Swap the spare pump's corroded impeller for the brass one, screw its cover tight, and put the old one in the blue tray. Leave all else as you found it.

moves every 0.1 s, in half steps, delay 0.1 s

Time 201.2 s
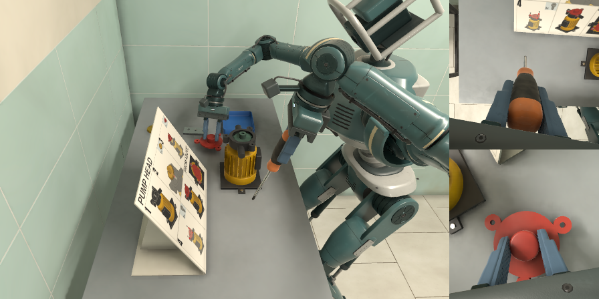C537 R492701522490591459403500524035e547635600 L533616392474597503513500599029e606593355

R500526500
R500514500
R500506500
hold
hold
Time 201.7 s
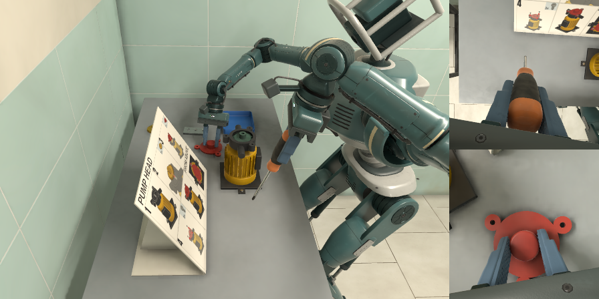C537 R492705522490591459403500524035e546637599 L533616392474597503513500599029e606593355

hold
R500500500
R500504500500500500521
hold
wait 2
R500498500
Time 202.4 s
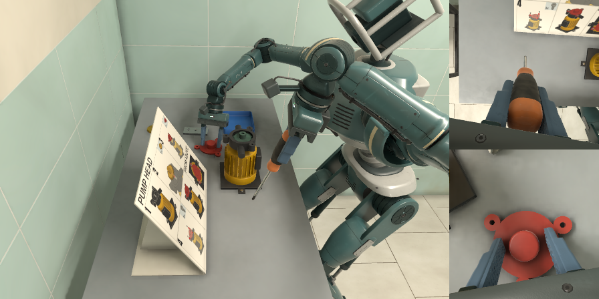C537 R492706522490591459403500524056e546637599 L533616392474596503513500599029e606593355

R500488500
R500470500
R502444498502500500500
R504418496504502498500e498468504
R507398492508502497500
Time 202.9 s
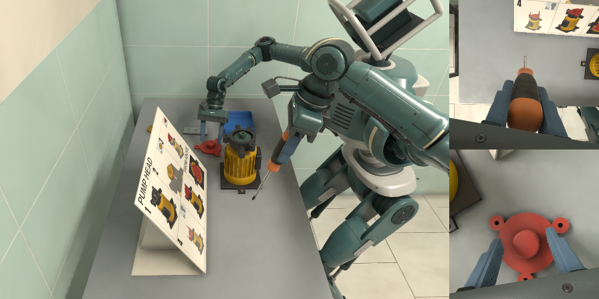C537 R492699522490591460403500524056e547635600 L533616392474597503513500599029e606593355

R511386489514504495480
R513380485517506493500
R515380483519506493500
R520390477519506493500
R525404466519506493500
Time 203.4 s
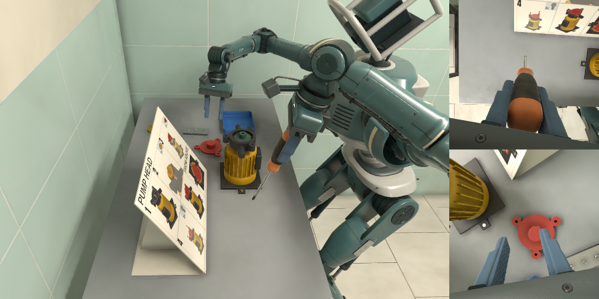C537 R495666519492596473405501530036e539624594 L533616392474597503513500599029e606593355

R538438445519506493500
R550472424519506493500
R559494410519506493500e442468417
R561500407517506493500
R561504409517506493500
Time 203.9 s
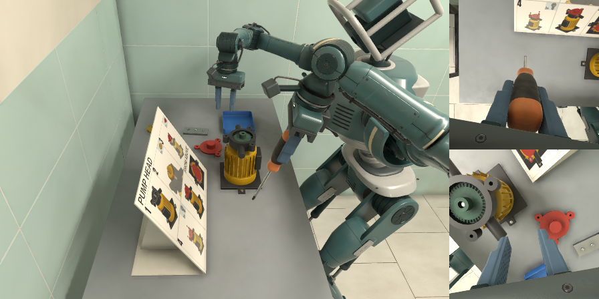C537 R505655503496599488406501535036e527617580 L533616392474597503513500599029e606593355

R557510414514506495500
R541518437510504497500
R525524462506502496500
R511524483502502498500
R502518494
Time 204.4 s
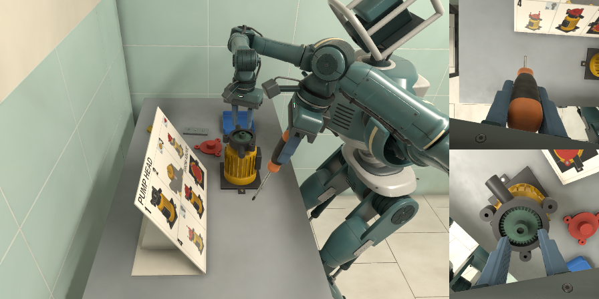C537 R518658484500600500408500539036e518614559 L533616392474596503513500599029e606593355

R500510498
hold
hold
hold
R500504502
R500510502
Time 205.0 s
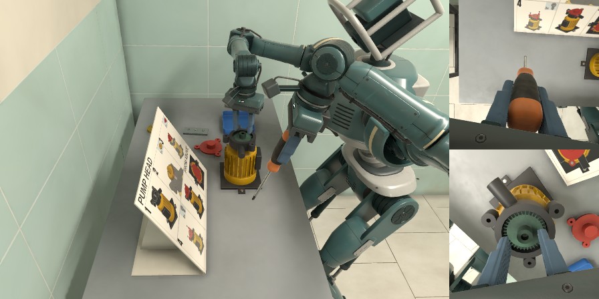C537 R518661483500600500408500540036e518615558 L533616392474596503513500599029e606593355

R500520502
R500524502
R500526502
R500524500
R500516500
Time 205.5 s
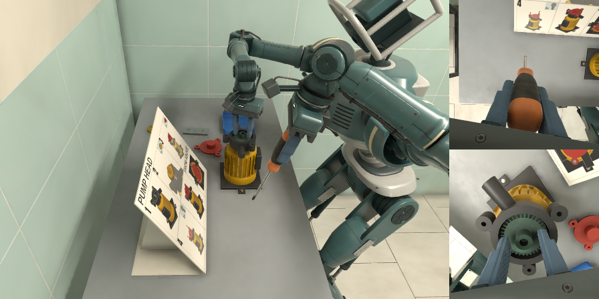C537 R518667484500600500408500540036e518618559 L533616392474596503513500599029e606593355

R500508500
hold
hold
hold
hold
R500502500500500500464
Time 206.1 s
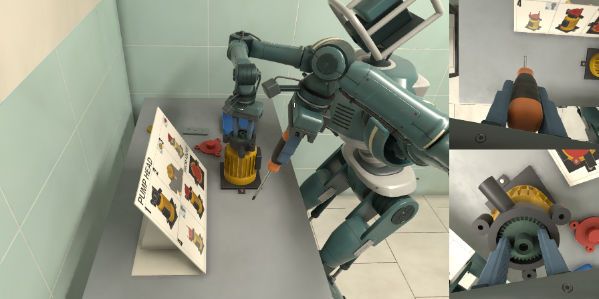C537 R518668484500600500408500540036e518618559 L533616392474596503513500599029e606593355

R500500500
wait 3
R500498500
R500496500
R500490500
R500484500
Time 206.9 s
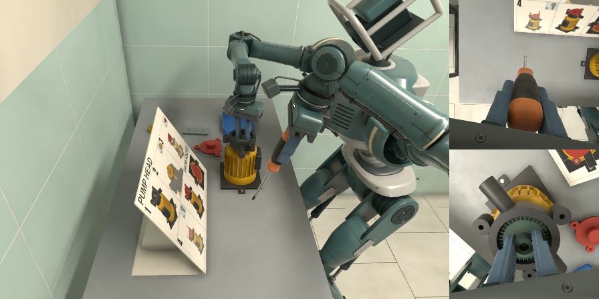C537 R518668484500600500408500540021e518618558 L533616392474597503513500599029e606593355

R500482500
R500480500
hold
hold
hold
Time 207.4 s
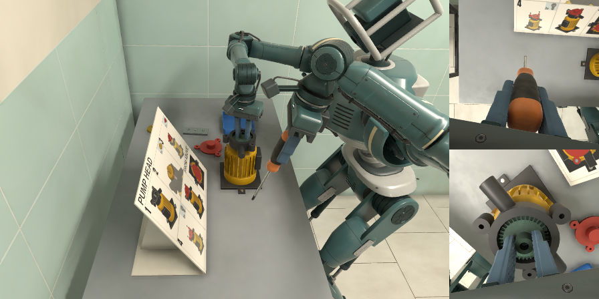C537 R518667484500600500408500539021e518618558 L533616392474597503513500599029e606593355

hold
R500486500495500492500
R500488500493500485500
R500488500498500496500
R500490500505500510500
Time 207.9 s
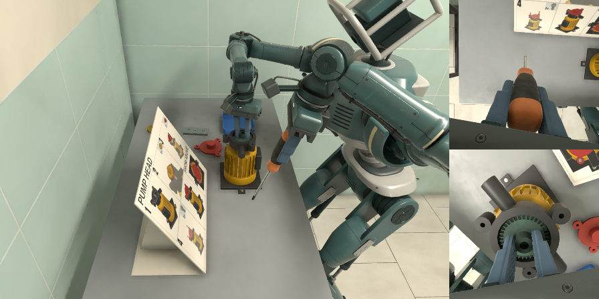C537 R518667484506600498408506539021e518619560 L533616392474597503513500599029e606593355

R500490500509502519500
R500490500508502521500
R500490500502500506500
R500490500495500488500
R500488500492500479500
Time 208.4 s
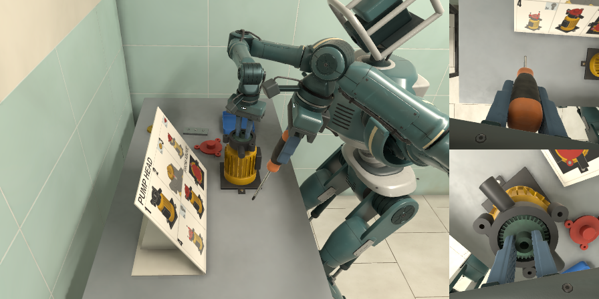C537 R518666484496600502408496540021e518617558 L533617392474597503513500599029e606593355

R500488500491500481500
R500488500498500496500
R500488500505500512500
R500488500508500521500
R500488500508500521500
